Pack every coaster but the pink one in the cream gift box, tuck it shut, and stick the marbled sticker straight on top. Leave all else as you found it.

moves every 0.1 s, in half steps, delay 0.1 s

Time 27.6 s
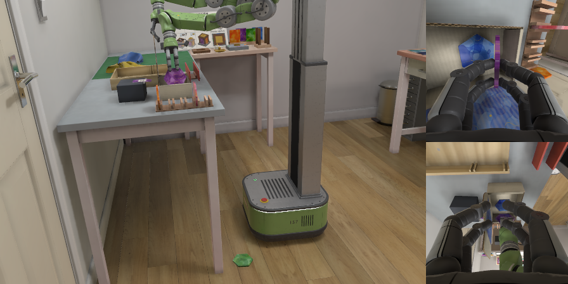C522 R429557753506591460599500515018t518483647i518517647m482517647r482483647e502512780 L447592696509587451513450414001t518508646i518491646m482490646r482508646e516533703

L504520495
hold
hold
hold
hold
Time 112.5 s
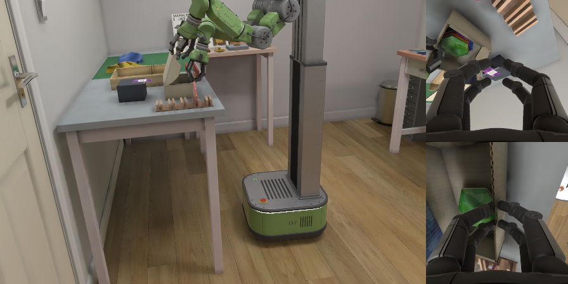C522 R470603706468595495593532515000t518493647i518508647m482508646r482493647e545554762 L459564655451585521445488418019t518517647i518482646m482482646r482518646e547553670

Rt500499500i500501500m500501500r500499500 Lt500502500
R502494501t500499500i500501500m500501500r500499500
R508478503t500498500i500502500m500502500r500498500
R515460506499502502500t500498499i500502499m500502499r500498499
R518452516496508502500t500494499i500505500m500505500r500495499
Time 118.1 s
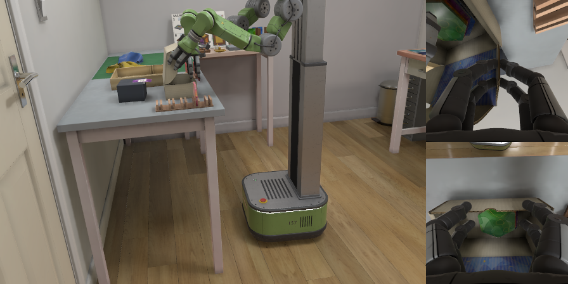C522 R471595703500600500515500401081t518451646i518549647m482548647r482451647e529546751 L451578671435575514471492405000t518509646i518495646m482494646r482508646e560563679

R505536504500498500500
R508546503
R506546502
R506546502e505508504
R505540504
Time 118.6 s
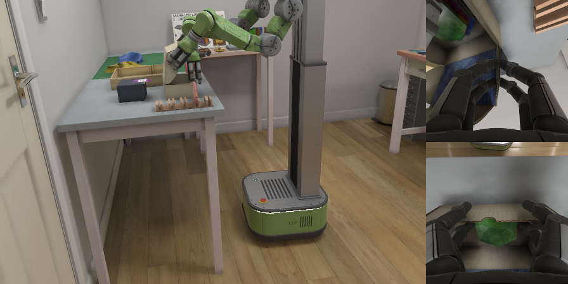C522 R472606703500600501516500401081t518451646i518549647m482549647r482451647e530549752 L451578671435575514471492405000t518509646i518495646m482494646r482508646e560562679

R503532502 L503498502
R503524502
R502516501
R502512504
hold
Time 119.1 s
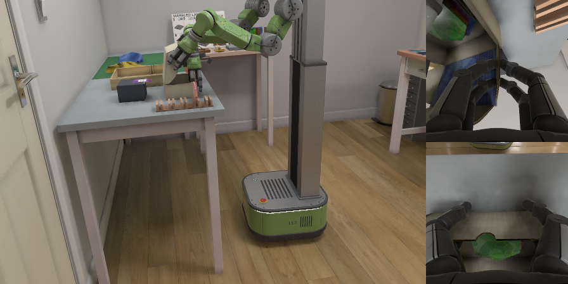C522 R472613703500600500516500401081t518451646i518549647m482549647r482451647e531551752 L451578671435575514471492405000t518509646i518495646m482494646r482508646e560562679

hold
R502498501
hold
Rt500504500i500498500m500497500r500503500
R499498502t500510500i500492500m500492500r500508500
R497498500t500513500i500489500m500488500r500512500
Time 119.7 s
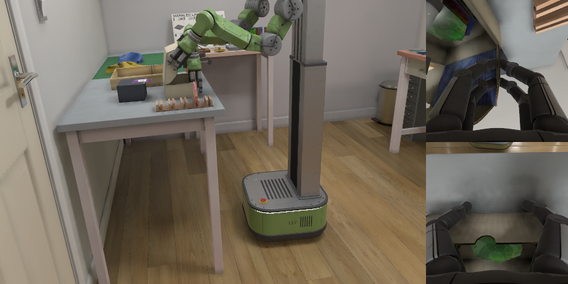C522 R472614703500600500516500401075t518455646i518547647m482546647r482454647e531551752 L451578671435575514471492405000t518509646i518495646m482494646r482508646e560562679

R497498500t500510500i500489500m500488500r500512500
R497498500t500511500i500488500m500488500r500512500
R496498502t500510500i500488500m500488500r500512500
Rt500501500i500498500m500497500r500502500
R499498502t500505499i500492498m500491498r500508498
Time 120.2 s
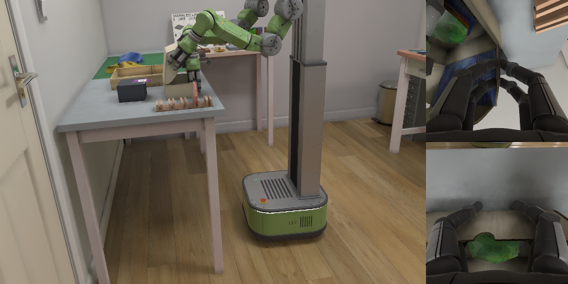C522 R470613702500600500516500401043t518471647i518531647m482530647r482470647e530550752 L451578671435575514471492405000t518509646i518495646m482494646r482508646e560562679

Rt500509498i500486497m500486497r500514497
R499498502t500513497i500483496m500483496r500517496
Rt500510498i500487497m500486497r500514497
Rt500495502i500506502m500506502r500494502
hold
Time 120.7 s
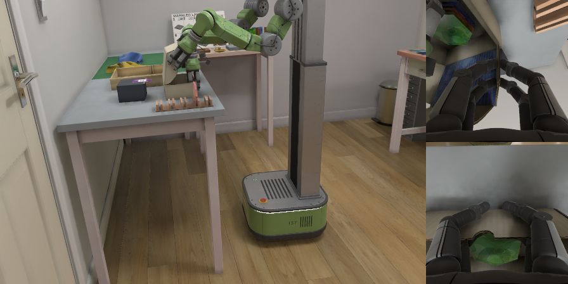C522 R470613702500600500516500401019t518481644i518516644m482516644r482484644e529550752 L451578671435575514471492405000t518509646i518495646m482494646r482508646e560562679

Rm500510503
Rm500506501
Rm500502500
R503498502
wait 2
Rm500499500
hold
R503496502t500503500i500498500m500497500r500502500
R505480504t500505500i500495500m500495500r500504500
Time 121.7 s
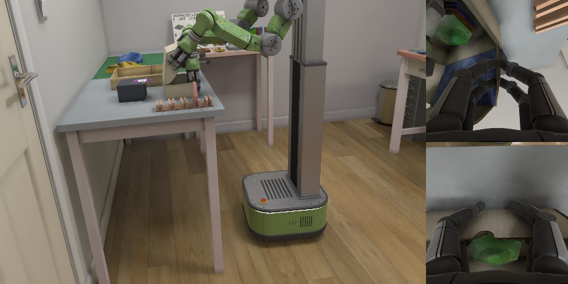C522 R470613702500600500516500401035t518474647i518526646m482526646r482475646e529550752 L451578671435575514471492405000t518509646i518495646m482494646r482508646e560562679

R508460506t500505500r500504500
R506436505t500501500i500499500m500499500r500501500
R504422505500498500500t500505498i500494498m500493498r500506498
R500418520496496505500t500501500i500498500m500498500r500502500
R500424542493492513500t500504499i500495499m500495499r500504499
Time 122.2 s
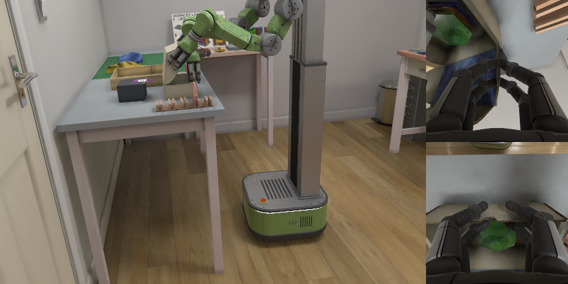C522 R471599703499600500517500401023t518481646i518520646m482520646r482480645e531547753 L451578671435575514470492405000t518509646i518495646m482494646r482508646e560562679

R498434575491486523500t500507498i500490497m500490497r500510497
R493440601487480532500t500499501i500501501m500501501r500499501
R480444609486478539500
R462442603488478541500
R443440589490478542500t500498500
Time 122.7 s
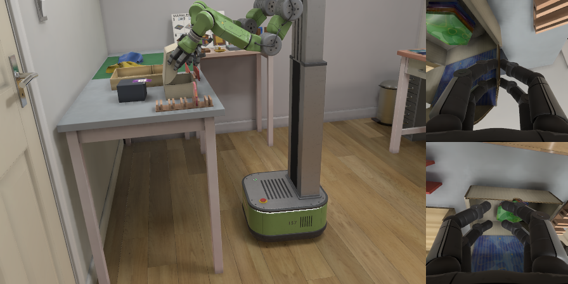C522 R467583724474596486532495406021t518481647i518518646m482518646r482481646e545553770 L451578671435575514470492405000t518509646i518495646m482494646r482508646e560562679

R429442577491478543500
R428446566492480541500
R434454554493484537500
R450474525496488529500
R465494497498492523500
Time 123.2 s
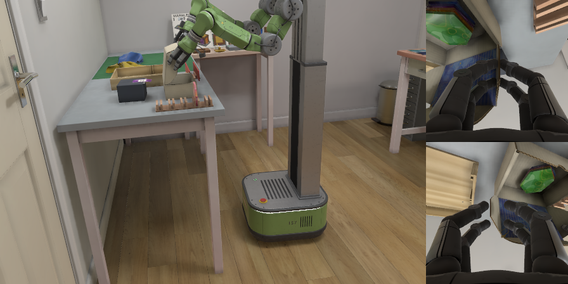C522 R448569741447580472549503413023t518480646i518519647m482519647r482480647e547556776 L451578671435575514471492405000t518509646i518495646m482494646r482508646e560562679

R483504490499496514500
R496502495
hold
Lt500487494i500516492
R503502500t500502500i500497500m500497500r500503500
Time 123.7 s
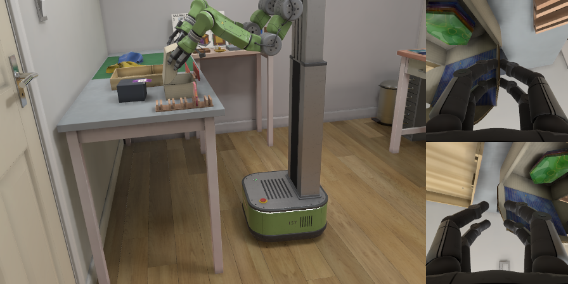C522 R445569740441575471551507414023t518480646i518519647m482519647r482480647e548557776 L451578671435575514471492405000t518509646i518495646m482494646r482508646e560562679

R493516493t500504500i500495500m500495500r500505500
R485530484t500504500i500495500m500495500
R481534482t500504500i500495500m500494500r500505500
R485530484t500504500i500495500m500494500r500505500
R493520485t500504500i500495500m500494500r500505500
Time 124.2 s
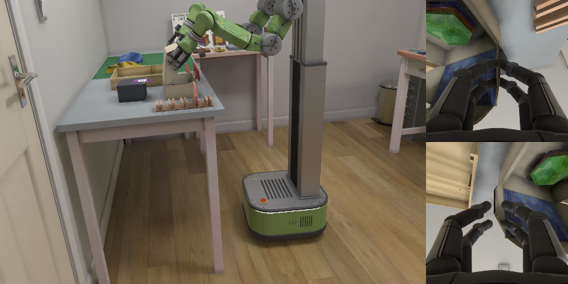C522 R441575737441575471551507414013t518485646i518514647m482514647r482485647e546558775 L451578671435575514471492405000t518509646i518495646m482494646r482508646e560562679

R503512485t500499500i500495500m500500499r500505500
R508508486i500495500r500505500
R508504489i500494500m500502500r500505500
R509500491497506500500r500503500
R507498493497512500500t500505499i500494497m500493498r500507497 L503498502500498500500
